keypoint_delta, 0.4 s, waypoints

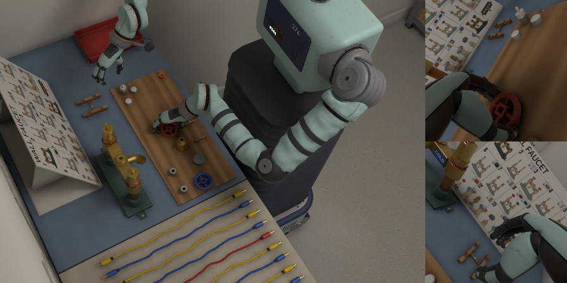R -179 1312 989, 0 100 -1, -76 -1 -65, 45, tips 12 10 104, 21 68 105, 5 68 105. L 0 1446 900, 0 100 0, 99 0 14, 51, tips 12 -8 105, 20 -71 105, 5 -72 105. Base. Camera 1458, 8 86 51, 100 -9 0

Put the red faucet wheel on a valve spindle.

R500500500503500503496500497t500499500m500500500 L497481495486500497516500502t501483498i499510499m500509499 B500500500
